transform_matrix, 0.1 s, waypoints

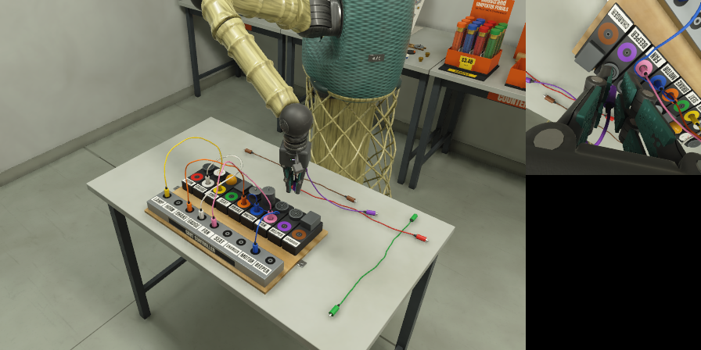R 719 -384 221, -10 3 -99, -34 -94 0, 14. Base. Camera 1741 -567 1034, -80 7 -60, 9 100 -1
matrix: 0.934 -0.341 -0.103 0.719 -0.340 -0.940 0.033 -0.384 -0.108 0.004 -0.994 0.221; gripper: 0.014
base: 0.000 0.000 0.000

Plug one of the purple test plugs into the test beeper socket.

matrix: 0.934 -0.317 -0.165 0.761 -0.313 -0.949 0.046 -0.415 -0.171 0.009 -0.985 0.196; gripper: 0.000
base: 0.000 0.000 -0.001
